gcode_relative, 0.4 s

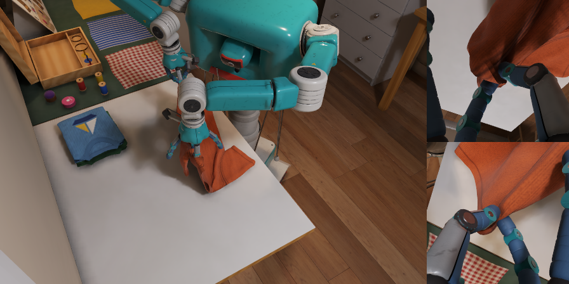R 299 -112 165, -11 12 -99, 69 -70 -16, 0, tips 0 -6 124, 76 0 122, 0 8 124, -80 0 120. L 542 108 168, 0 0 -100, -69 -72 0, 2, tips 0 8 123, 75 0 122, 0 -7 123, -76 0 122. Base. Camera 1077 497 982, -55 -34 -76, -53 85 0

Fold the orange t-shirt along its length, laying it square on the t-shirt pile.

T1 G91 G1 X-37.5 Y40.0 Z16.6 A1.1 B1.1 C0.0 S0.0
T2 G91 G1 X-37.6 Y39.7 Z15.9 A2.1 B1.9 C-0.2 S0.1
